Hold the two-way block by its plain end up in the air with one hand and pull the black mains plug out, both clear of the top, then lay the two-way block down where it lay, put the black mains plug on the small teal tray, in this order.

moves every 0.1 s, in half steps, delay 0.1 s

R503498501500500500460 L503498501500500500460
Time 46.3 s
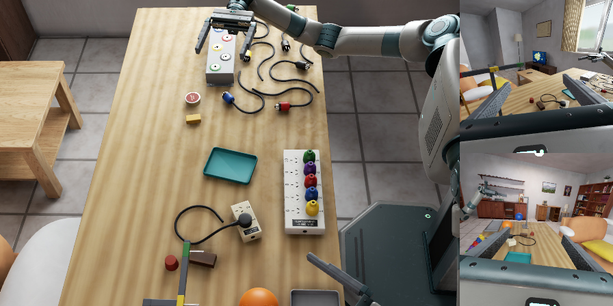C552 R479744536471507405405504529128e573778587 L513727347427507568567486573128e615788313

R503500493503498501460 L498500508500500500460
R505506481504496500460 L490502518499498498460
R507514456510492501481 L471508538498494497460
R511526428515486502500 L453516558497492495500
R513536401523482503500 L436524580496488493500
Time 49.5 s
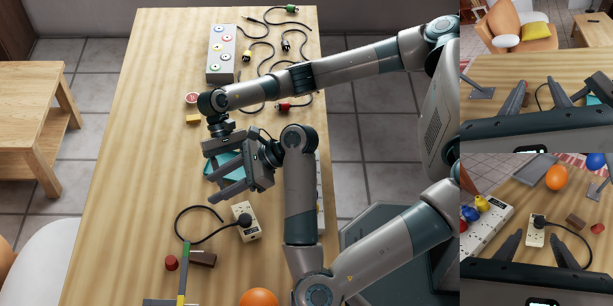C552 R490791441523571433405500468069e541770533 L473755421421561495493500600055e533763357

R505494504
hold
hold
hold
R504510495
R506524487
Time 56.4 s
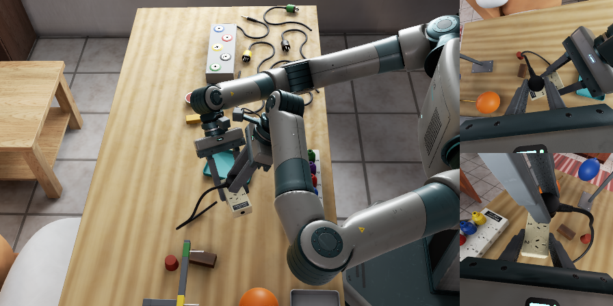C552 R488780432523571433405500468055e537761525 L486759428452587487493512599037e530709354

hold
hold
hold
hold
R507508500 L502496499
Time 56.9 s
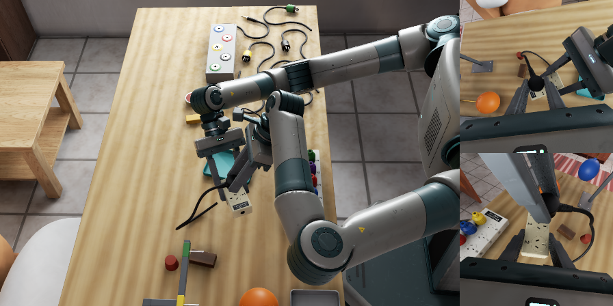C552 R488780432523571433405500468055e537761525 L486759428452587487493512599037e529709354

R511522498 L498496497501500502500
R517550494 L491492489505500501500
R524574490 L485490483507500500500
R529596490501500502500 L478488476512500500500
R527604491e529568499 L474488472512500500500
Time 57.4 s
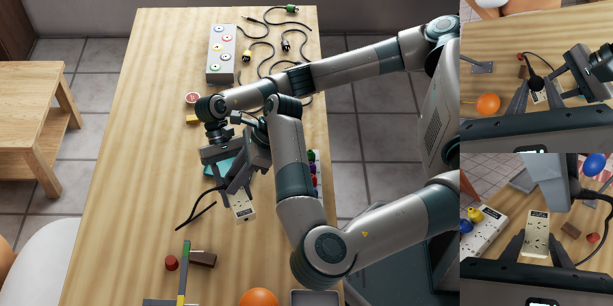C552 R490789431523571433405500468055e539766526 L484758426452587489493509599037e531710351

R521592497 L474488472512500500500
R516574500 L476488475510500501500
R510552501 L483490482508500502500
R508536502 L489492490505500501500
R505520501
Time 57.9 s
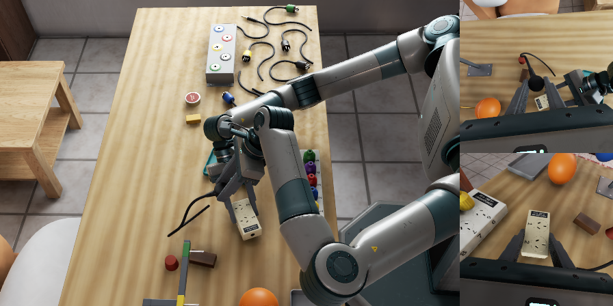C552 R494806430522571433405500468055e544777526 L479756421452588496493501600037e535712344

R504508502 L500496500
hold
L503498501500500500500
hold
hold
R501496502500500500510
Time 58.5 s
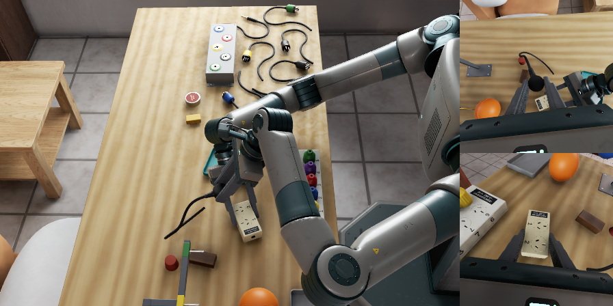C552 R494809430522571433405500468055e545778526 L479756420452588497494500600037e535712343

hold
R503498501
hold
R503492505
R500480512
R496460524 L502496508
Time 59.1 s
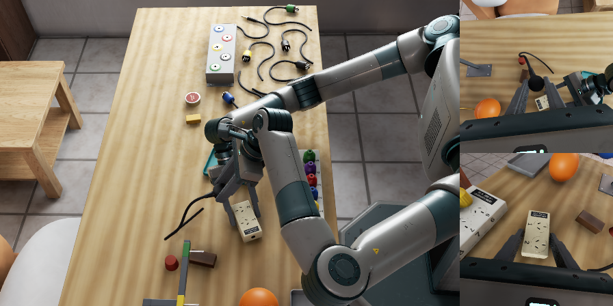C552 R494808430522571433405500468065e545778526 L479756420452588497494500600037e535712343

R491434540 L502496520
R493416562500504500500 L504496542499502503500
R498410585500510500500 L505496571498506504500
R505418606500516500500e512492591 L506496599499508505500e457490577
R515430619497522499500 L505496621498508508500e454488595
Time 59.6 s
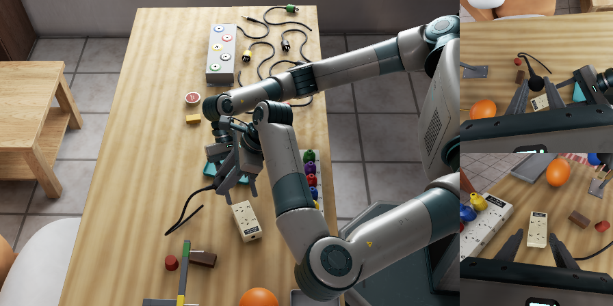C552 R492794442520572433404500472065e543773534 L479756428451587497495501600037e533712347

R522440627497524499500 L506496631498508508500e454486607
R524446630499526498500 L507496636498508508500
R524448630499526498500 L508496638500510507500
R526448629499528498500 L508496638500510507500
R526450629499526498500 L507498636500510507500
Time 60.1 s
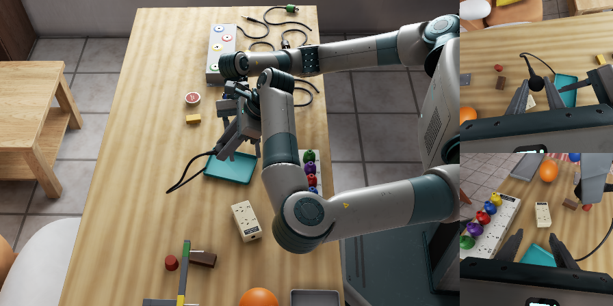C552 R496782468507571430400499490065e550774558 L479756455447585499501502600037e523709370

R526448629500526500500 L507498636499508510500
R524448630500526500500e557486594 L509516625498508508500
R524448630500526500500e559484591 L512544605500508507500
R524450630501526497500e561482587 L516580570
R525448627501526497500 L517608532502504503500
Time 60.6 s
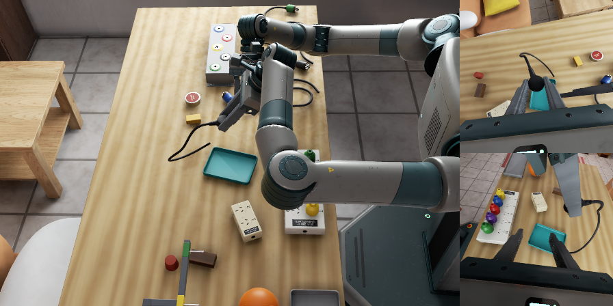C552 R501771496492570430401499510065e563772580 L481760482443582501507504600037e519709395

R525450623501526497500 L518622503e492572507
R522452615500526500500 L520628490e495576491
R519460598500520500500 L520628486e496576493
R515470572500514500500 L520626486
R510480543500508500500 L516608488
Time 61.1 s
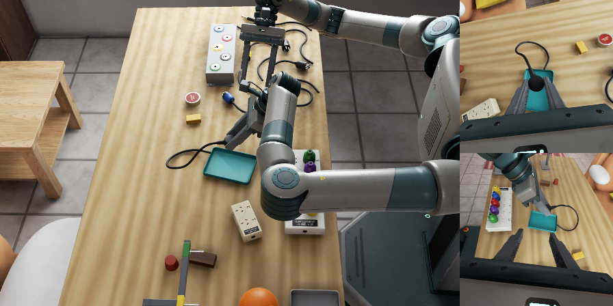C552 R505762521480570432404500528065e576767597 L484786483442581502508503600037e517724397

R507490519 L514590489
L509566492
R502496499 L504546495
L502528496
hold
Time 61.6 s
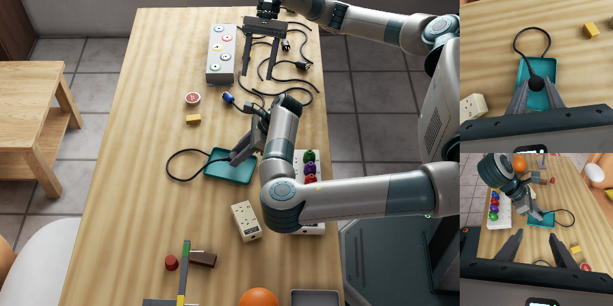C552 R506760525478570432405500531065e580765601 L486803482442582502508503600037e518736396

hold
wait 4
R501498495 L502498496
L501498495
R501498495
hold
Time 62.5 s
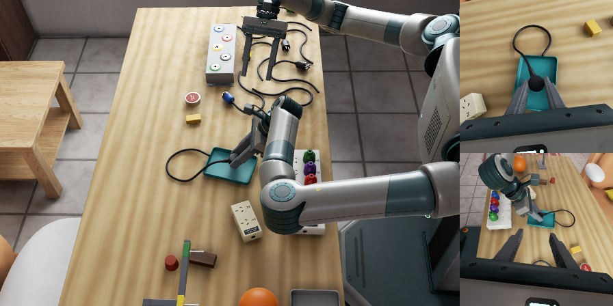C552 R506760525478570432405500531065e580765601 L486804481442582502508503600037e518737396

R502498496
hold
hold
L502500499500500500532
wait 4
L501498497
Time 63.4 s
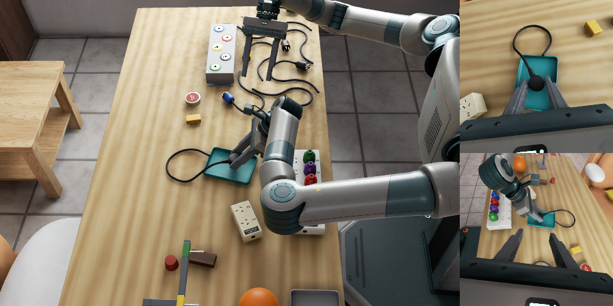C552 R506760525478570432405500531065e579765600 L486804481442582502508503600058e518737396

L502494496
L505484497
L512468497
L522444498
L531422498e498452504
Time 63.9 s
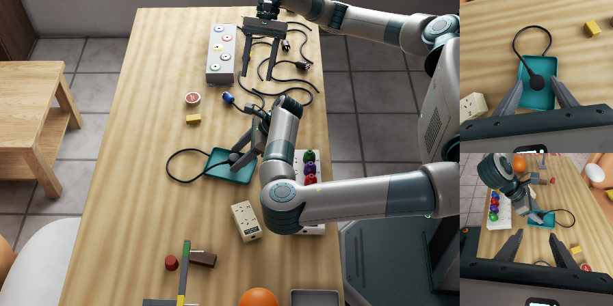C552 R506760525478570432405500531065e579765601 L487803481442582502508503600069e518736396

L546402498e496436505
L552394497
L554396496
L549408496
L537430496
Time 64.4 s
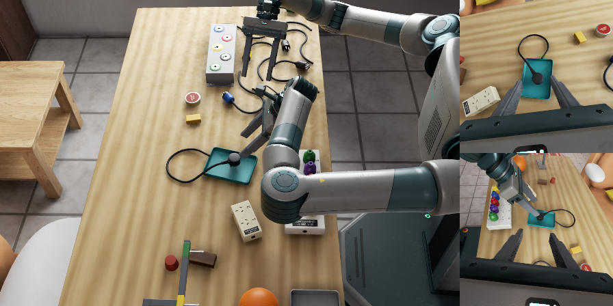C552 R506760525478570432405500531065e580765601 L495784481442581502508503600069e517724396

L526454496
L514474496
hold
hold
hold
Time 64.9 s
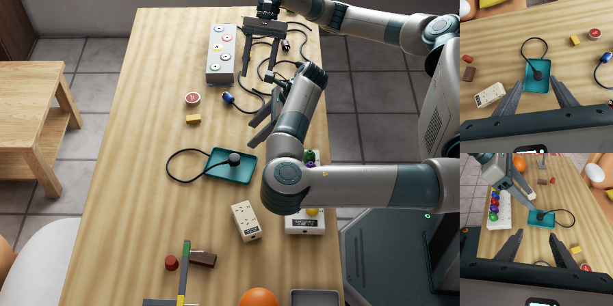C552 R506760525478570432405500531065e579765600 L500774481442582502508503600069e517718397

hold
hold
hold
hold
hold
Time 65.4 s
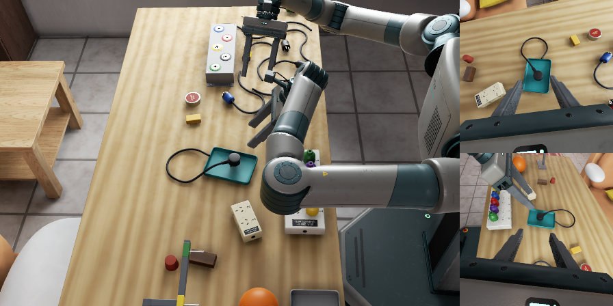C552 R506760525478570432405500531065e579765600 L500774481442582502508503600069e517718397

hold
hold
hold
hold
hold
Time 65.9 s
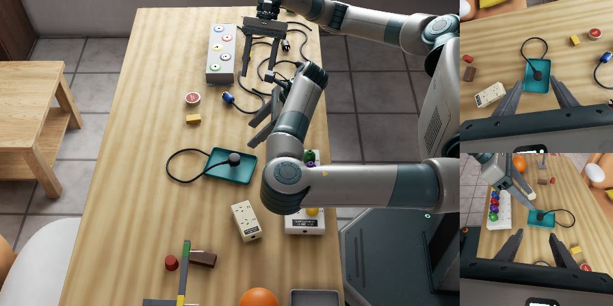C552 R506760525478570432405500531065e579765600 L500774481442582502508503600069e517718397

done
